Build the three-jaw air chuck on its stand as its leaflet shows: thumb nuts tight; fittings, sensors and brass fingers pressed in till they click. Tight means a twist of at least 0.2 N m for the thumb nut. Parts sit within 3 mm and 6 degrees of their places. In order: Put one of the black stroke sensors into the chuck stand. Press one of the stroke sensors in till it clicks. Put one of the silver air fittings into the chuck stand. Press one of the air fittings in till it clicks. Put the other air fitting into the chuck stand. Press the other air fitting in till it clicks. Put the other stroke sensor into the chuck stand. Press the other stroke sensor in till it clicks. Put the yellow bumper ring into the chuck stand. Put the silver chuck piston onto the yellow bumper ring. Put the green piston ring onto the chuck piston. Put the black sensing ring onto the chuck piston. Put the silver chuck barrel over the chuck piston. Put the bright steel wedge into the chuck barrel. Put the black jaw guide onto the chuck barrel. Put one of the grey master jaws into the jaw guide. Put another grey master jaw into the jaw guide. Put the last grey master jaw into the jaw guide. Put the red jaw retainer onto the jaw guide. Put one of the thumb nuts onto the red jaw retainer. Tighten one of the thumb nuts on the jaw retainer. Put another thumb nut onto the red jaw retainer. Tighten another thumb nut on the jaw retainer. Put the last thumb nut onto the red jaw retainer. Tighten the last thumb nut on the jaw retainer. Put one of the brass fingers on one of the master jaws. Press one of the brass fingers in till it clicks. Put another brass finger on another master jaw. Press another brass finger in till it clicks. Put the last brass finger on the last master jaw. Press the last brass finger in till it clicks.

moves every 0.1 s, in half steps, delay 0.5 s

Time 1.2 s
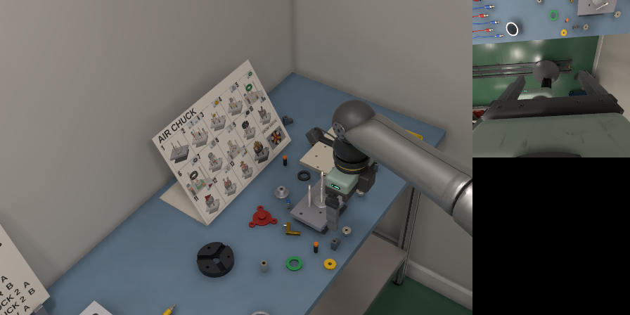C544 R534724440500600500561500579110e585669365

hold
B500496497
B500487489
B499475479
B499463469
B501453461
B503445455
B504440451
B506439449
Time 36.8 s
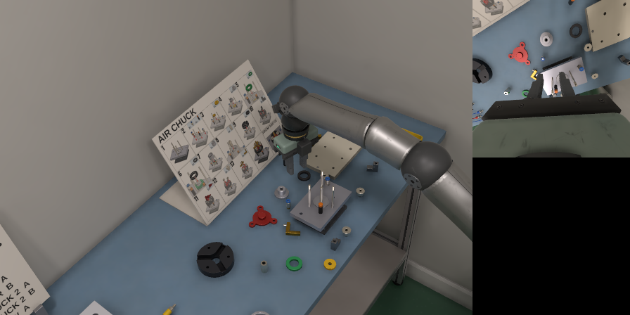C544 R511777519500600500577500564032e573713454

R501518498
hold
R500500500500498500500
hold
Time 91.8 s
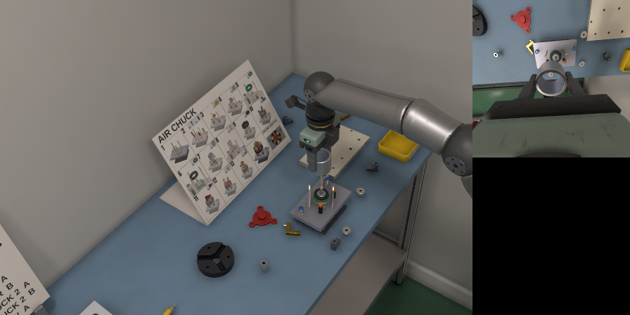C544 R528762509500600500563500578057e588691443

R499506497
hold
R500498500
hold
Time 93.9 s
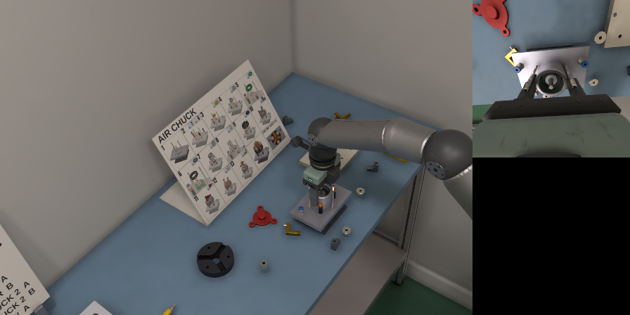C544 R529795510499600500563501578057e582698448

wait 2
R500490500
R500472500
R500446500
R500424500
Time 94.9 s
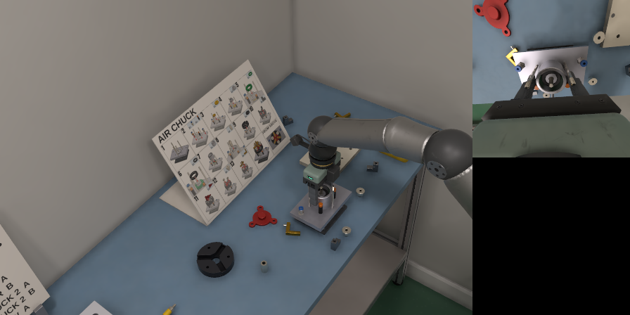C544 R529790510499600500563501578065e584696446

R463482461500500500473
R450516448
R444538439
R443548436
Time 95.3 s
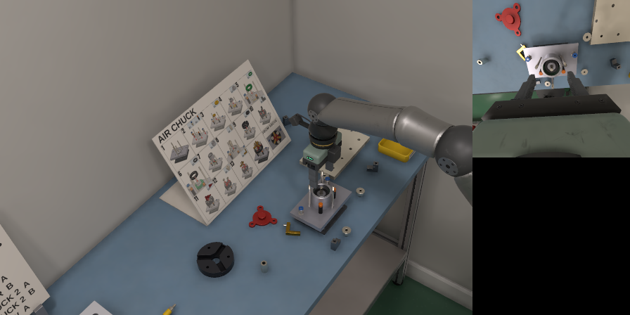C544 R528770510499600500563501578065e587692443

R441546435500498500500
R440548437
R440550437
R441548435500498500500
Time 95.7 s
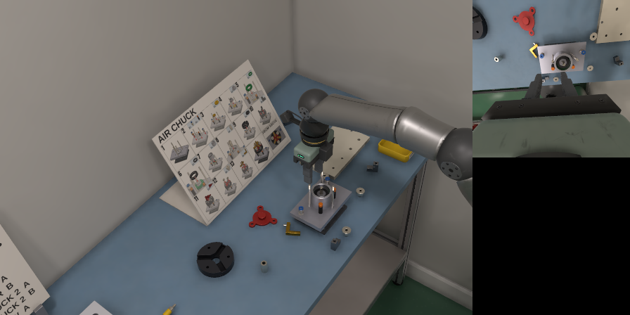C544 R519769500499600500563501578038e584692439

R441548435
R440548437
R446544443500500500500
R453540450
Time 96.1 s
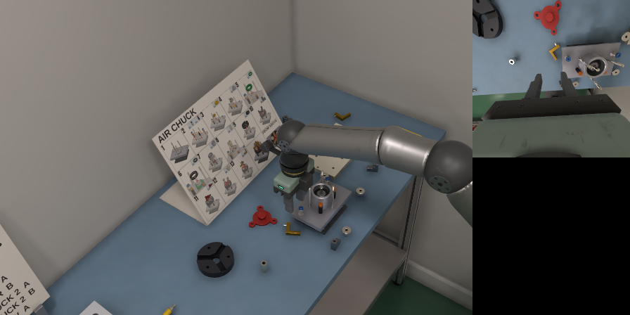C544 R506780486499600500562501578038e576696435

R468534464500498500500
R486530482
R496520495e490508494
R498510499
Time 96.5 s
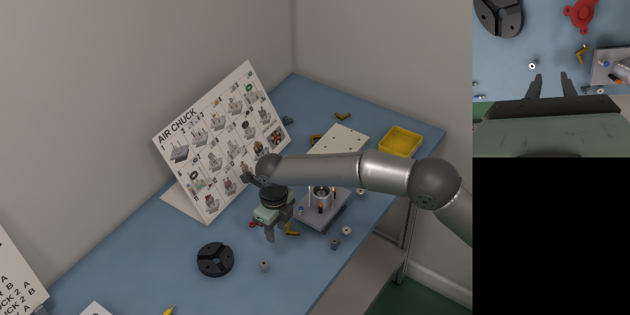C544 R493790472500600500562500579038e567703430

R498502499
hold
hold
R500516500
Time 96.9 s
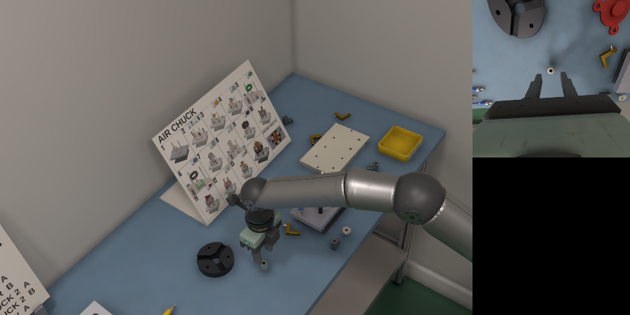C544 R487798465500600500561500579038e563707428

R500534500
R500544500
R500542500500502500500
R500530500
R500514500
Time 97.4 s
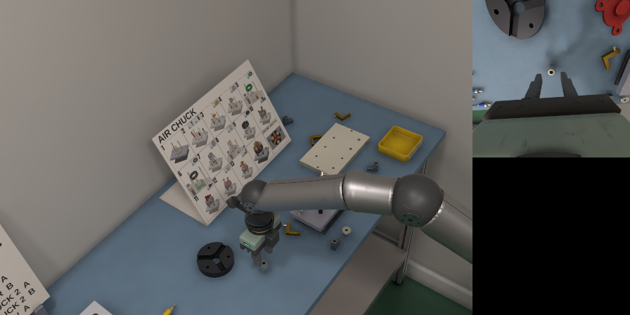C544 R487799465500600500561500579038e563708428

hold
hold
R500500500500500500472
hold
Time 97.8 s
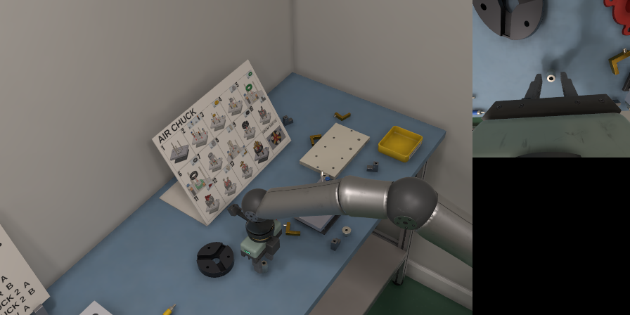C544 R487808465500600500562500579038e560711429

hold
hold
R500496500
R502480501
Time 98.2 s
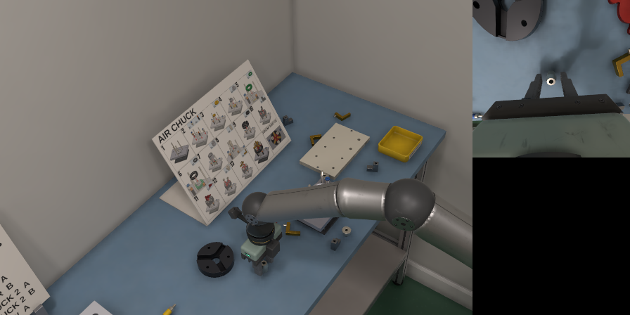C544 R487809465500600500562500579038e560711429

R504456505
R514430516
R524416526
R537418542500504500500
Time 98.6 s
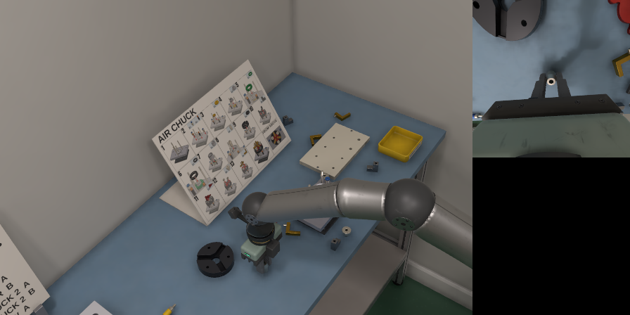C544 R487808465500600500562500579021e560711429

R551430555
R560444563498504499500
R563452570500506500500
R566458572500506500500
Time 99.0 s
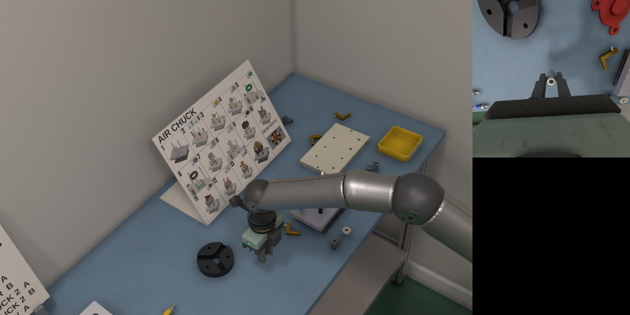C544 R490794469500600500562500579021e566705429

R568458573500504500500
R566458572500504500500
R564460571501504498500
R563468570501506498500
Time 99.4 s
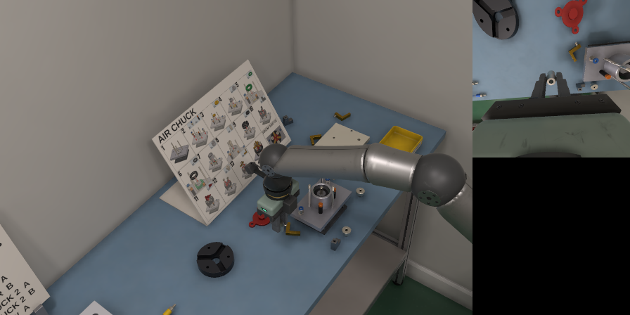C544 R503781482499600500565500576021e575697434

R560484566
R547514550500504500500
R531542533
R516548517e492512509
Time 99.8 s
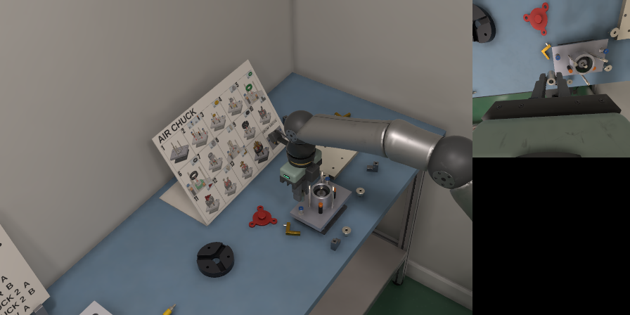C544 R518772498500600500567500574021e583693439

R506538506e489510503
R500520500
hold
hold
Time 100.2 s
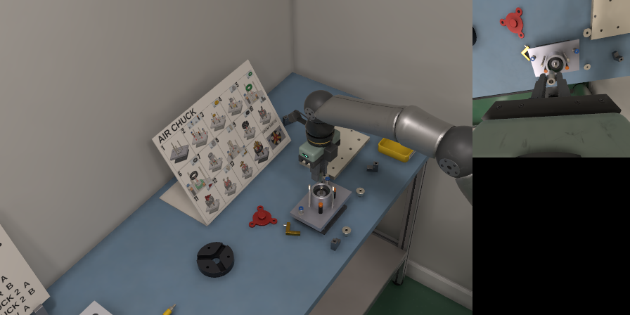C544 R528774510500600500570500572021e586693444

hold
R500506500
R499512502498500499500
R497518501
